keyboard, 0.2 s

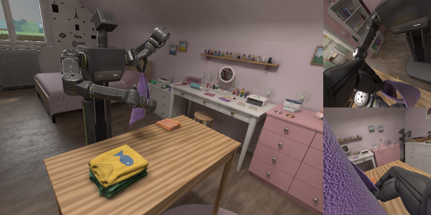R -34 378 946, -5 61 79, 100 0 6, 0, tips 10 29 105, 14 42 105, 3 42 107, -11 39 102, -24 40 92. L -99 173 955, 7 100 2, 98 -8 17, 1, tips 12 -28 106, 15 -42 105, 3 -41 106, -11 -38 102, -23 -40 92. Base. Camera 1387, 3 37 93, 100 -8 0

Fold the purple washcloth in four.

R> a1 r7 s6 k1 e2 L> d4 r1 w6 q4 x1
